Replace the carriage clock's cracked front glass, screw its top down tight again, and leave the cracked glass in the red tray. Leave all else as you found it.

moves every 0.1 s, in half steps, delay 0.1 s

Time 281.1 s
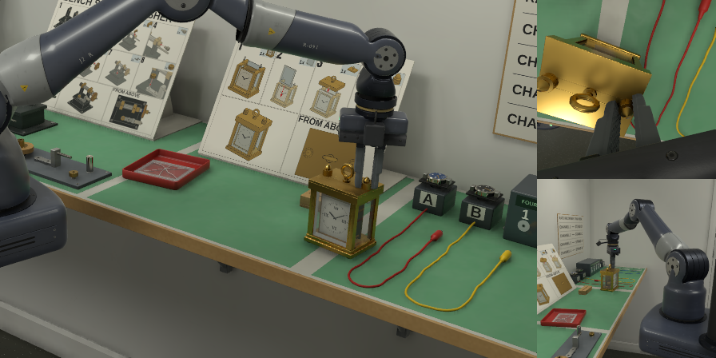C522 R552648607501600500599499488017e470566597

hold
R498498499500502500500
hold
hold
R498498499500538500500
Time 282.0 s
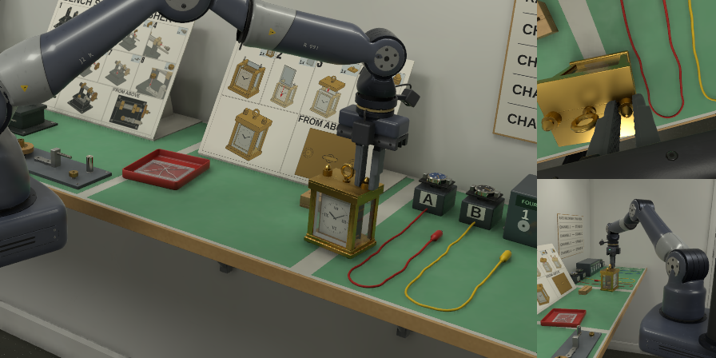C522 R552648607501600500578499438016e470567597

R497498501500520500500
hold
hold
R496498500500500500510
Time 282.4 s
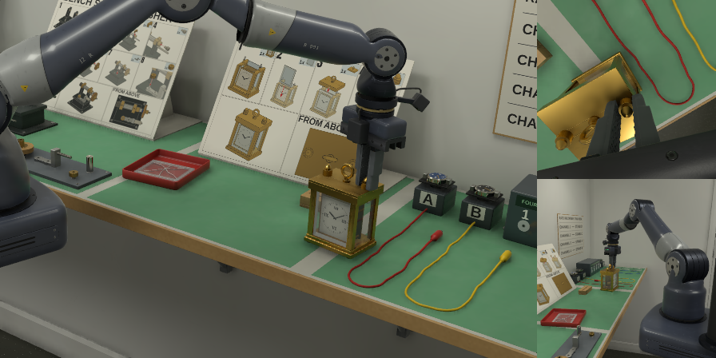C522 R552648607501600500561500421016e470567597

R496498500500500500508
hold
hold
R498494499
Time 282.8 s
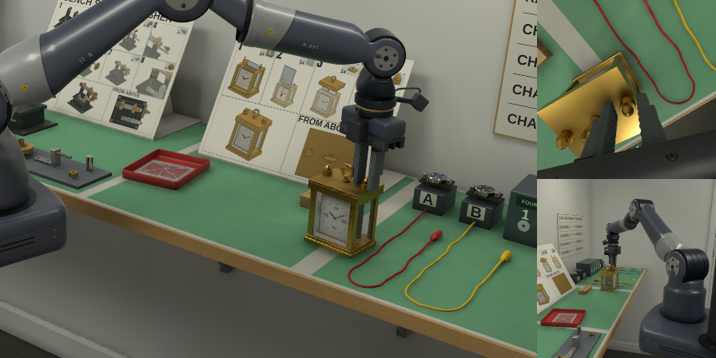C522 R551648607501600500561500421024e470566597

R498472499
R498446499501500498503
R496430496501502494500
R492430489502504487510
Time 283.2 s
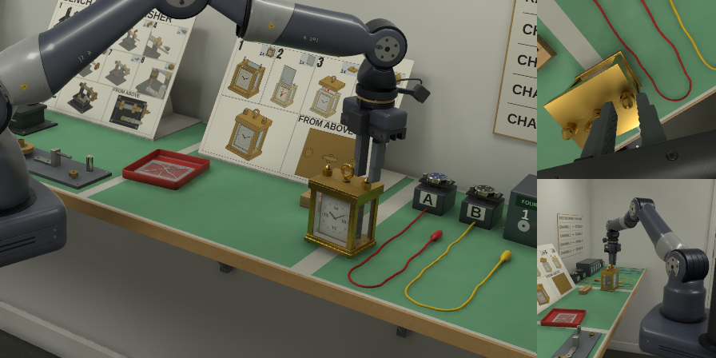C522 R551641607502600501561499421027e467562597

R486436479502506479500
R478446469504508470510
R472456462506510465500
R468462457507510463509
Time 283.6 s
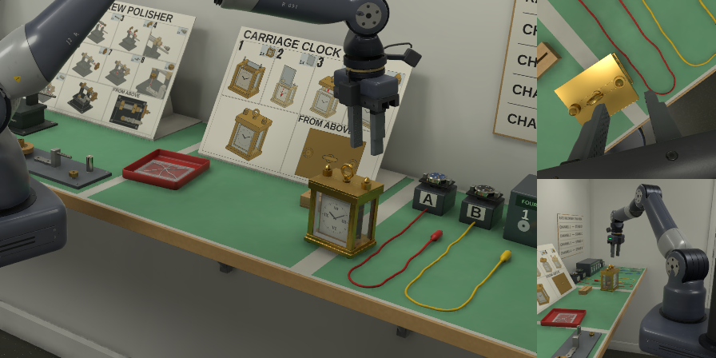C522 R549630603517599502557492418045e458550594

R465470453507510463500
R463476453506510465510
R463482453508508466500
R465484453511506465510
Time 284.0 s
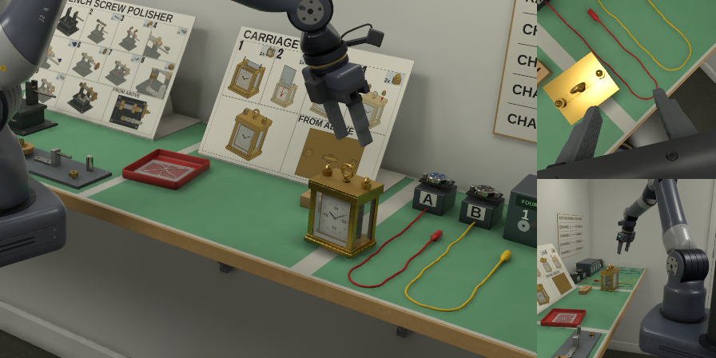C522 R542623593543590505546483413063e439536589

R465486453511508465500
R464486455510508467506
R465490458510506471500
R469492460507504477500
